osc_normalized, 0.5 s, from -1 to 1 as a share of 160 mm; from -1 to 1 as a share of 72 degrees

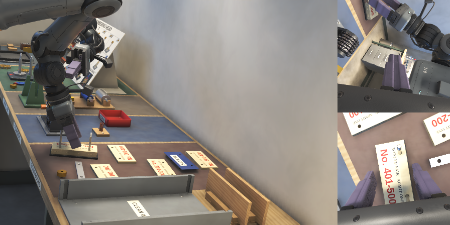R 394 -118 47, 42 -11 -90, -26 -97 0, 66. L 413 97 187, -54 -77 -34, -20 -28 94, 0. Base. Camera 0 -1491 577, 43 86 -28, 90 -40 15

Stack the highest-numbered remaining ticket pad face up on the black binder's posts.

[0.057, -0.029, 0.328, 0.016, 0.018, -0.072, -0.40, 0.000, 0.000, 0.000, 0.000, 0.000, 0.000, 1.00, 0.000, 0.000, 0.000]
